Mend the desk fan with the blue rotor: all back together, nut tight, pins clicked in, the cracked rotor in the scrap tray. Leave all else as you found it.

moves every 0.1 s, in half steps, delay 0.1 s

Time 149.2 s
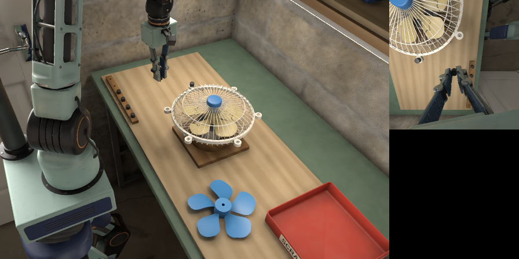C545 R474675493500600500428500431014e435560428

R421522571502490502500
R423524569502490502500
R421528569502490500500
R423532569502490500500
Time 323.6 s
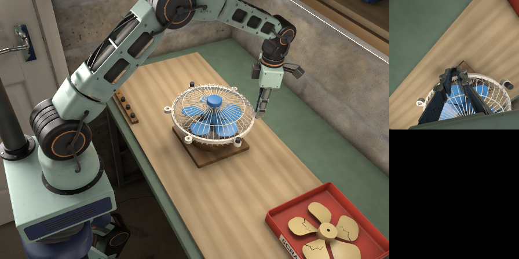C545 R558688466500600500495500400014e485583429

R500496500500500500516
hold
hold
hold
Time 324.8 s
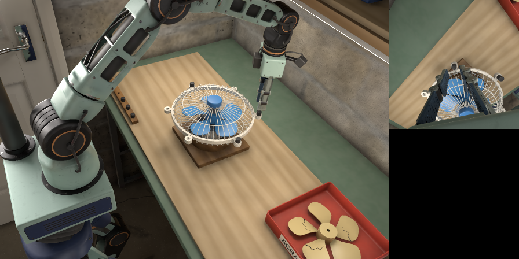C545 R557679466500600500495500400031e483580428

R416478531
R402486537
R400492539
R398496539
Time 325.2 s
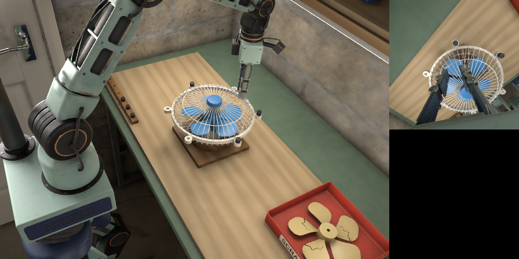C545 R539672474501600500495501400031e472572427

R398498537
R396500537
R396502539
R398504539
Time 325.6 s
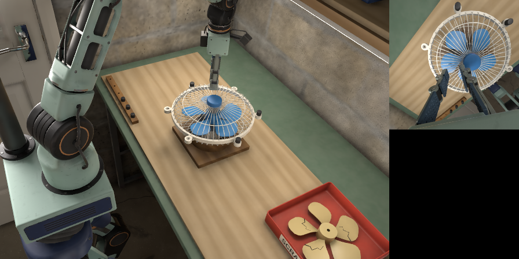C545 R517672482501600500495500400031e460565427

R396506539
R398506537
R396510537
R398512537
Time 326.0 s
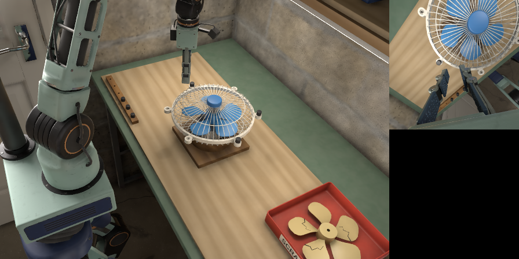C545 R495673491501600500495500400031e450562427

R400516539
R400520539
R402526537
R402532535
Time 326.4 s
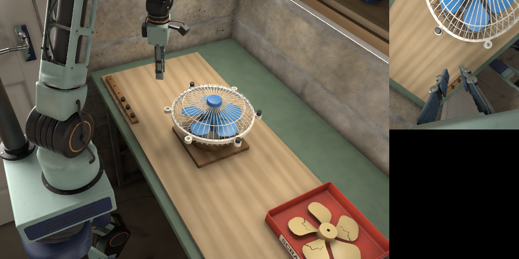C545 R473677500501600500495500400031e444562429

R404538535
R406546535
R414556533
R422568531
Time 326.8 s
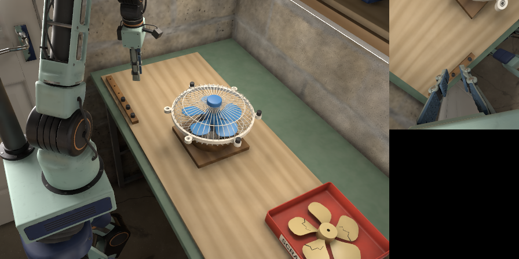C545 R452686507501600500495500400031e439564436

R438580525
R454590516
R472582510
R486560506
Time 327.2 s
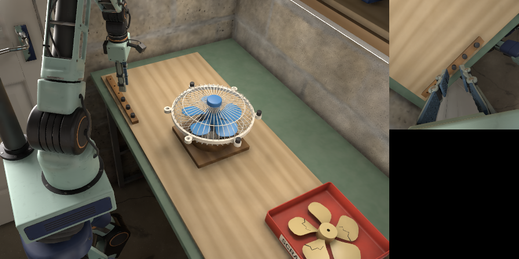C545 R440704512501600500495500400031e435572448

R496536502
R500514500
hold
hold
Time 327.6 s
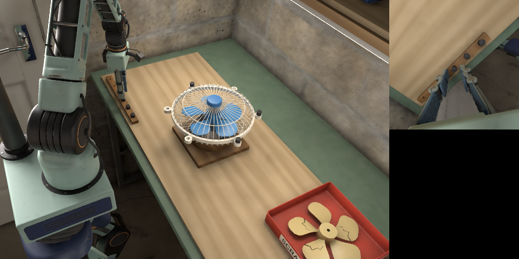C545 R439711513500600500495500400031e435576453

R498512500
R496526502
R498534502
R500530502
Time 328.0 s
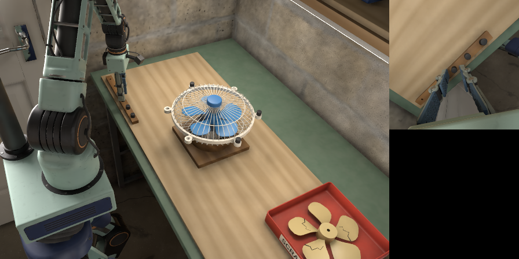C545 R439714513500600500495500400031e435577455

R500518500
hold
hold
R500500500500500500470
hold
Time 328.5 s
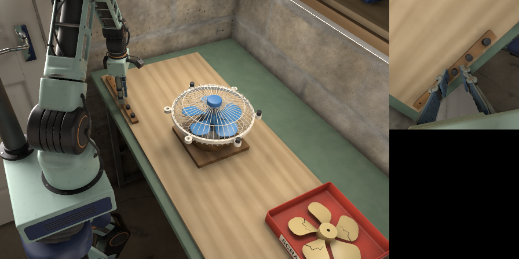C545 R439718513500600500495501400031e435579457

hold
hold
hold
hold
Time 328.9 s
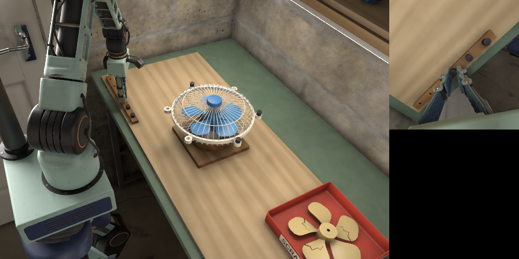C545 R439718513500600500495500400015e435580457

hold
hold
R500480500
R500458498
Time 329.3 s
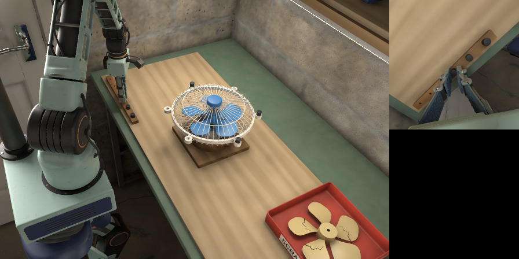C545 R439717513500600500495500400014e435580457

R504426494
R512404488
R524396480
R534402468
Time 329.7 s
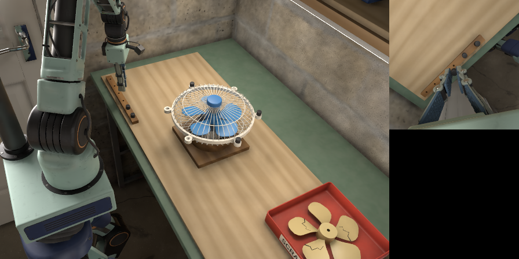C545 R440700511500600501495501400014e434572448

R548412456
R559424445
R567438437
R573452431
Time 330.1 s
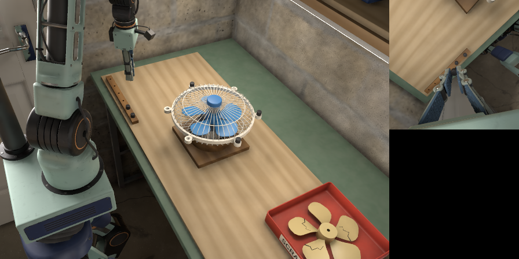C545 R451682501500600501495501400014e436562432

R577466427
R581476425
R583486425
R583494425
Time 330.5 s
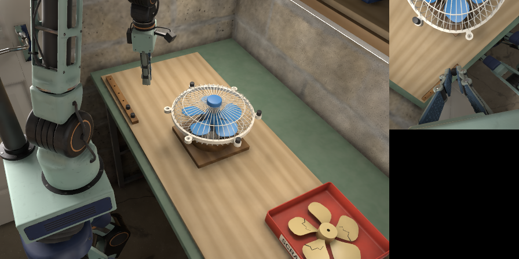C545 R468675485500600501495501400014e438557418

R577506429
R567518437
R542530462
R516536486
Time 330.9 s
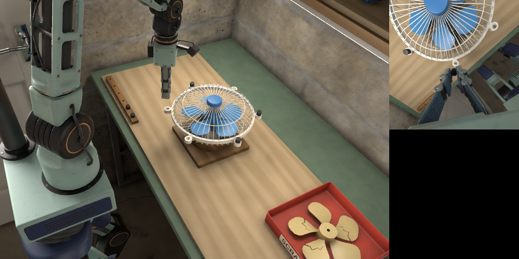C545 R483677470500600501495501400014e440555412

R502526500
hold
hold
hold
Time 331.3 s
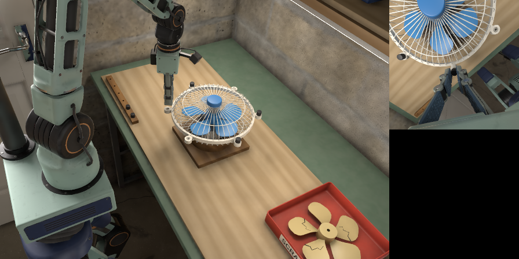C545 R484681469500600500495500400014e442556415

R496506502
R492512502
R494514502
R498514500
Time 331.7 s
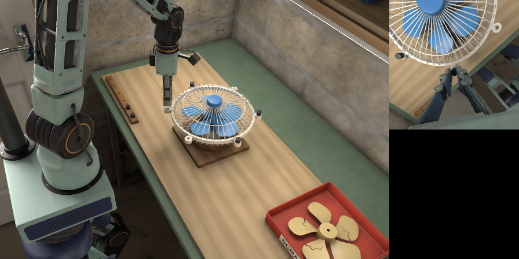C545 R483683470500600500495500400014e442556415

R500512500
R500510500
R500510500
R500512500
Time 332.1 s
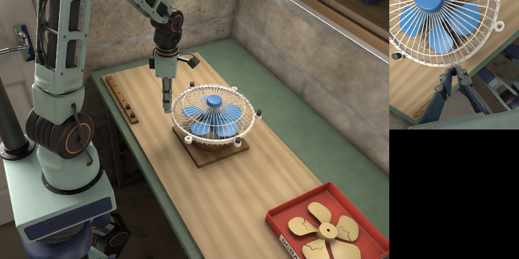C545 R483685470500600500495500400014e443557417

R500510500
R500510500
hold
hold
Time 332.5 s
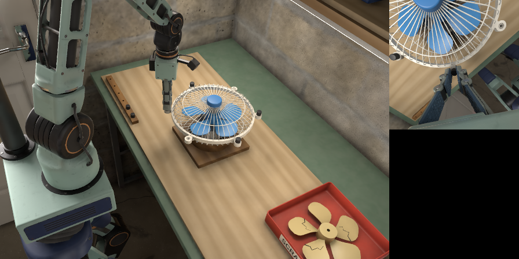C545 R483687470500600500495500400014e444557418

hold
R500510500
R500514500
R500516500
R500518500
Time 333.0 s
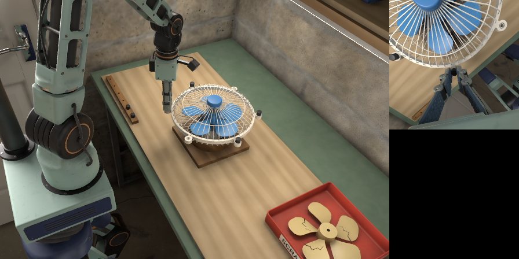C545 R483688470500600501495501400014e444557418

R500516500
R500518500
hold
R500520500
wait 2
R500514500
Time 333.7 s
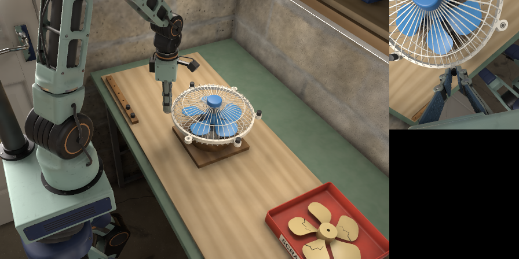C545 R483688470500600501495501400014e444558419

R500508500
R500504500
R500498500
hold
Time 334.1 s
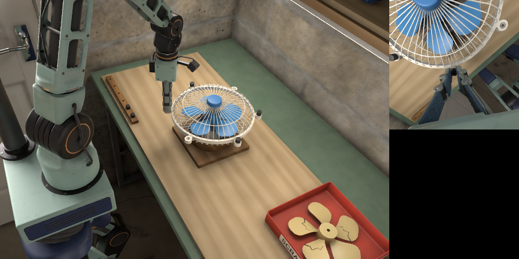C545 R483688470500600500495500400014e444558418

hold
R500498500500500500516
hold
hold
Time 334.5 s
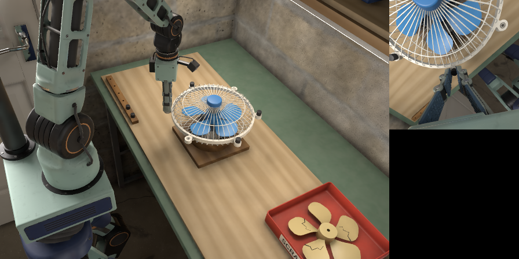C545 R483688470500600500495500400019e444558418

hold
R500498500
R500484500
R500466502500496500500
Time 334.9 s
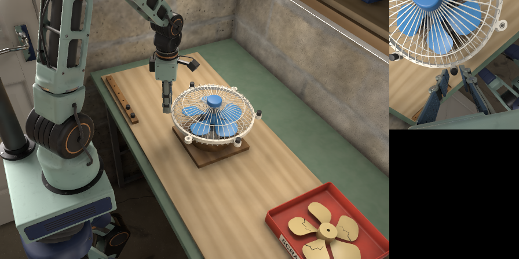C545 R483687470500600500495500400031e444557418

R494442506500486500500
R482430514500474500500
R458446532498466500500
R436474551498462500500
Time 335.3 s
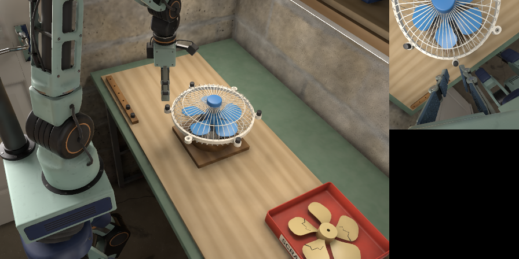C545 R481676471500600501505501400031e440555412

R425500563498462500500
R421514565500462500500
R421526563500460502500
R425536561502460502500
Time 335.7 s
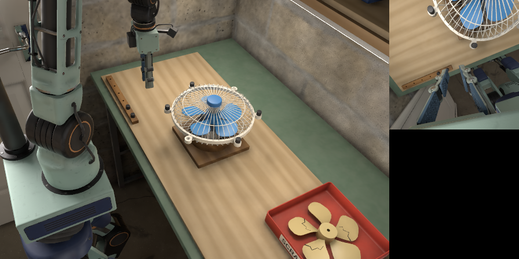C545 R464675486501600500537499407031e438556416

R433550555502460500500
R436564551502460500500
R450578540500460502500
R462586532500462502500
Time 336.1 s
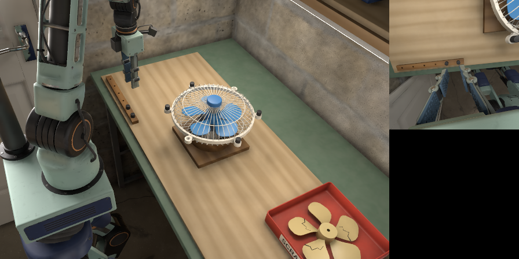C545 R450687497500600500563499422031e439560428

R474592522502462500500
R484588512502464500500
R492570504502474500500
R498546502502484500500
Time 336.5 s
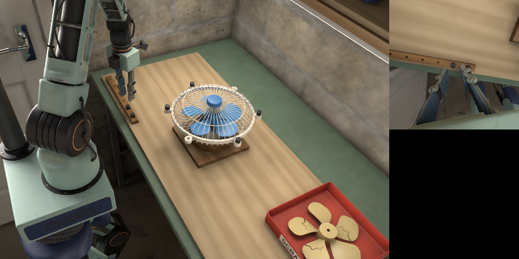C545 R445706502500600499582499442031e442569443

R500522500
hold
R500500500
hold
R500502500
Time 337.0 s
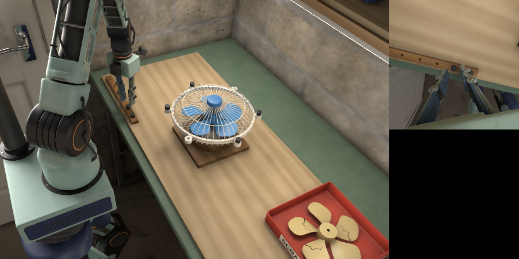C545 R445710502500600500584500446031e443572447

R500514500
R500526500
R500532502
R500530502
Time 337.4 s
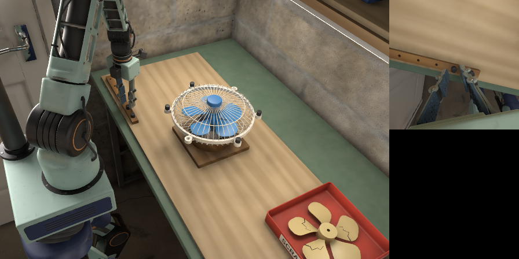C545 R445714502500600500584500446031e443573448

R500518500
hold
hold
R500500500500500500470
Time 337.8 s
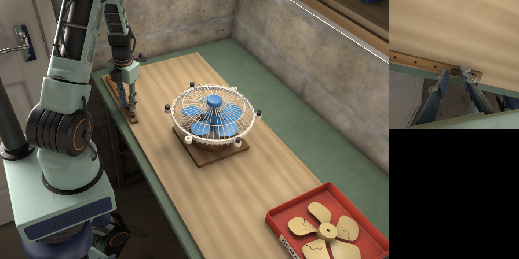C545 R445717502500600500584500446031e443575451

hold
hold
hold
hold
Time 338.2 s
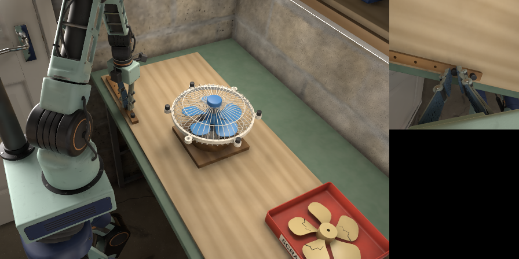C545 R445717502500600500584500446015e443575451

hold
hold
hold
R500482500
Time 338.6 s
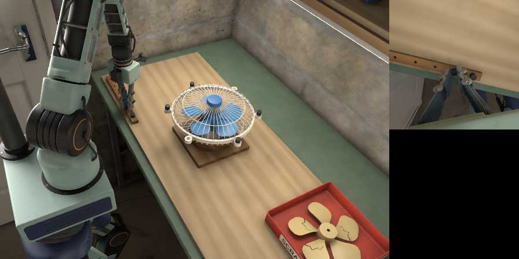C545 R445717502500600500584500446014e443575451

R502460500
R508430500
R518410500
R534402500
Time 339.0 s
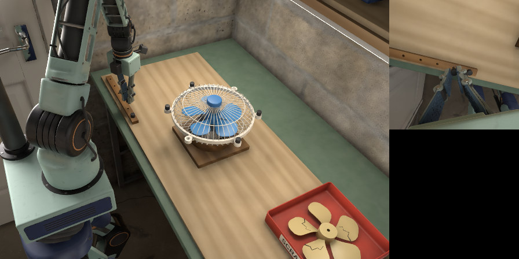C545 R446706502501600501584500446014e443571446

R552406500
R570418499
R582432501
R594446501
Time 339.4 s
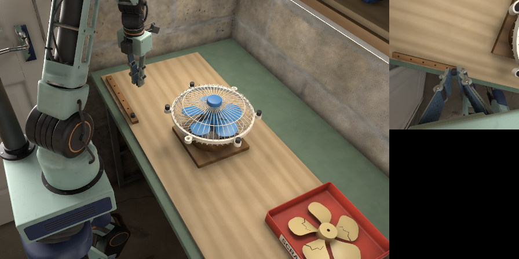C545 R458687502500600500584500446014e444564434

R600456501
R606466501500500500500
R606474501
R610480501
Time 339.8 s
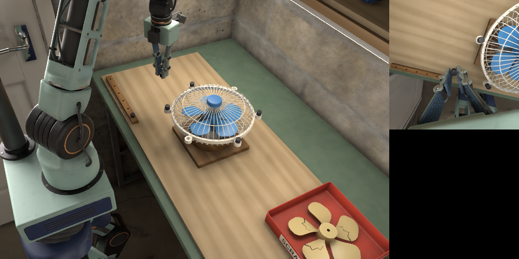C545 R480678501500600500584500446014e451564430

R608486499
R610492499
R612496501
R612498501
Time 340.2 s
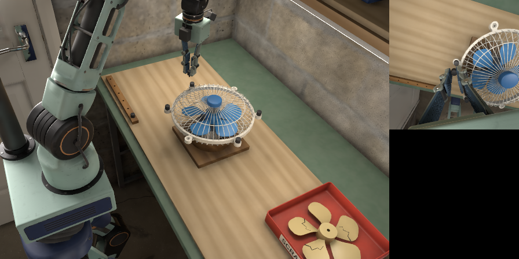C545 R504675501500600500584500446014e460568432

R608500501
R610502501
R608504501
R596508501
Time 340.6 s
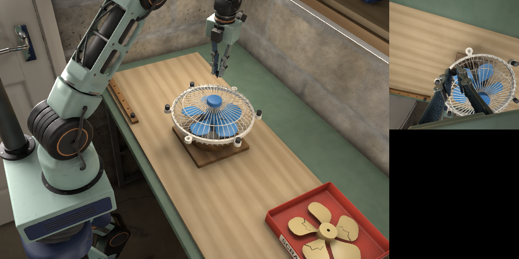C545 R527675501499600500584500446014e472577436

R576514499
R542524500
R512530502
R500520502
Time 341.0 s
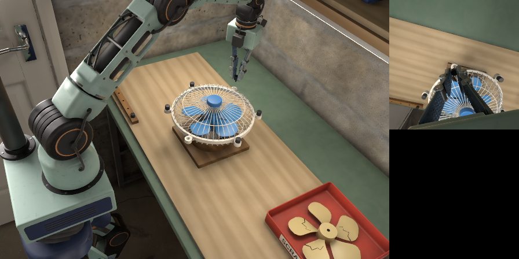C545 R541678500499600500584501446014e482587439

R498506500
hold
hold
R498506498
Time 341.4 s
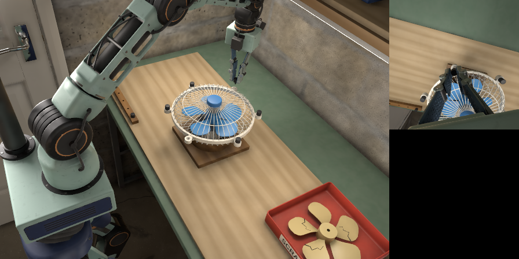C545 R541681500500600500584500446014e482587439

R498514494
R498516494
R498514496
R500512500
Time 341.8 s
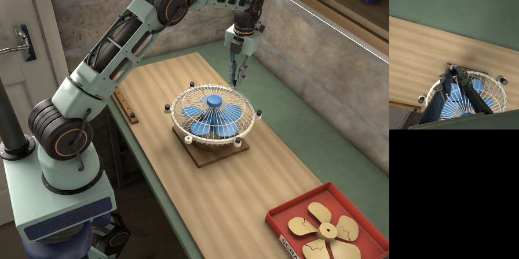C545 R540684499500600500584500446014e482587439

R500512500
R500510500
R500510500
R500510500
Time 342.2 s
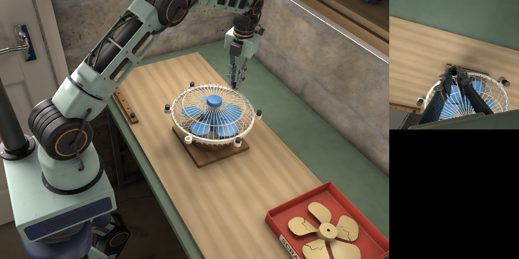C545 R540686499500600500584500446014e482588439

R500512500
hold
hold
R500510500
R500514500
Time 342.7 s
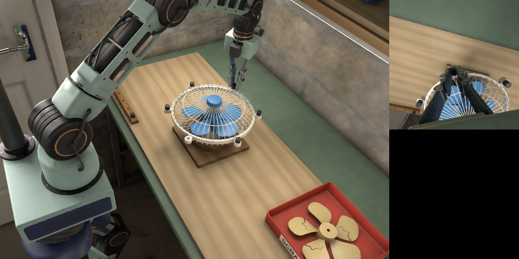C545 R540687499500600500584500446014e482588439

R500518500
R500520500
R500522500
R500520500
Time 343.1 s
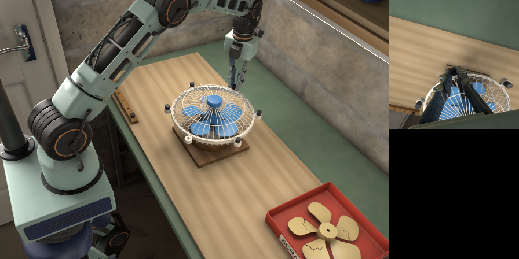C545 R540688499500600500584500446014e482588440

R500522500
R500526500
hold
hold
R500520500
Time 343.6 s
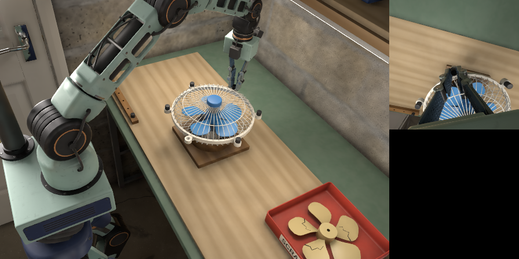C545 R540688499501600500584500446014e483589440

R500512500
R500504500
R500498500
hold
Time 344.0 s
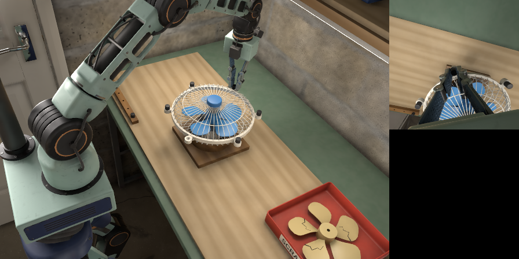C545 R540688499500600500584500446014e482588440

hold
R500498500500500500516
hold
hold
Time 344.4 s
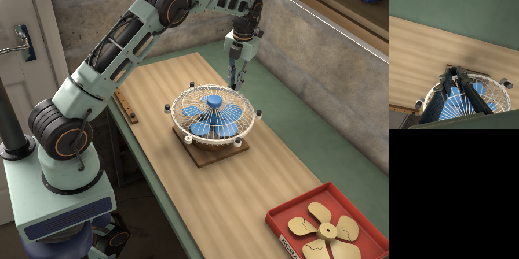C545 R540688499500600500584500446018e482588440

hold
R500500500
hold
R500490500
R500474500
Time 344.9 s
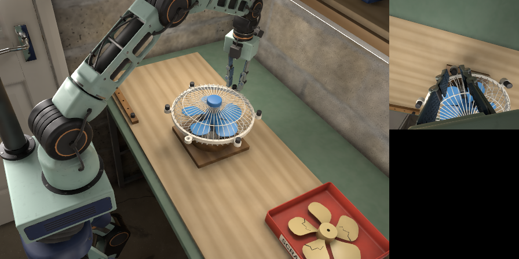C545 R540688499500600500584500446031e482588440

R498456500
R492442498
R470444496
R434462493
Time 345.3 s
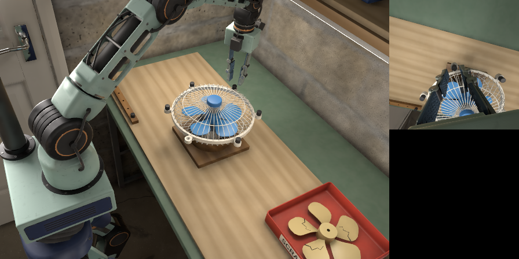C545 R540679499500600500584500446031e480585438

R408482491
R398494489
R396502487
R396506487
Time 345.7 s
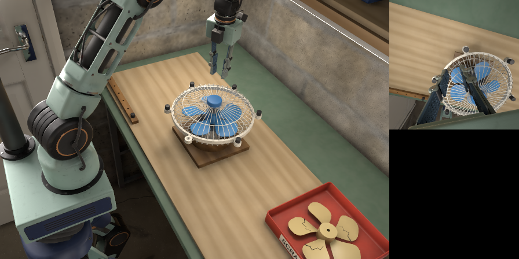C545 R522674498501600501584500446031e469574433

R392508487
R394510487
R396514489
R396518489
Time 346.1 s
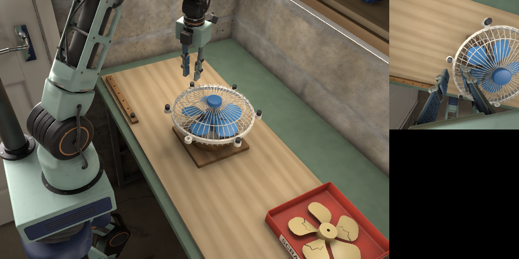C545 R499675495501600501584500446031e458565428

R398522489
R400528489
R404536489
R406546489
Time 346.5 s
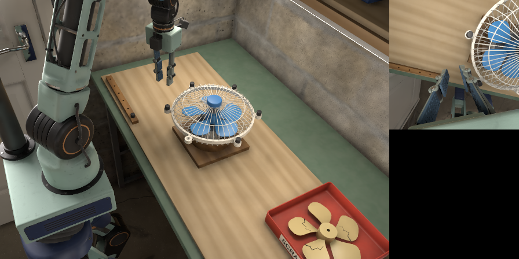C545 R477680493501600500584500446031e449561425

R412558489
R424568491
R436580495
R454588496
